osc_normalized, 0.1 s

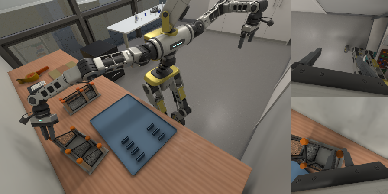R 41 -841 965, 39 -31 -87, -61 -79 0, 24. L 300 431 1069, 0 0 -100, 0 -100 0, 110. Base. Camera 676 -583 1551, -63 34 -70, 58 80 -13

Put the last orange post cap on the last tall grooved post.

[0.000, -0.001, -0.010, 0.000, 0.000, 0.000, 1.00, 0.000, 0.000, 0.000, 0.000, 0.000, 0.000, -1.00, 0.000, 0.000, 0.000]
